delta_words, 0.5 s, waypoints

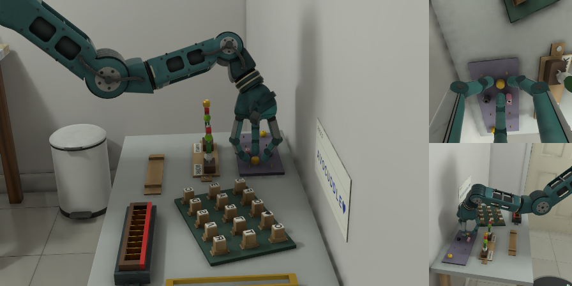R 76 566 1241, 0 100 0, -83 0 56, 31, tips 0 -24 153, 20 12 153, -20 12 153. Base. Camera 601, -1 40 92, 100 3 0

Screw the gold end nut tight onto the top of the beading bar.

R left 1 down 9 ccw 1 close 7t500506500i495497500m505497500 B500500500
